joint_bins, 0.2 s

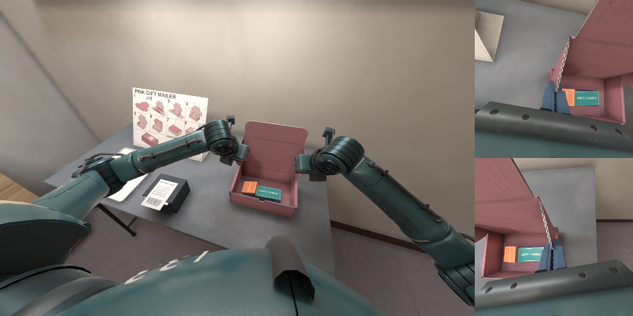R joints 46 31 -51 114 33 -93 48, 506 -115 165, 54 9 -84, 16 -99 0, 2. L joints 54 36 -61 113 39 -87 54, 512 120 162, 53 -9 -84, -16 -99 0, 2. Torso joints 382. Base. Head 14 44. Camera 109 20 564, 70 17 -69, 24 -97 0

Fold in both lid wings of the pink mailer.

125 111 117 129 93 107 168 0 125 110 122 128 99 104 172 1 128 128 128 128 128 128
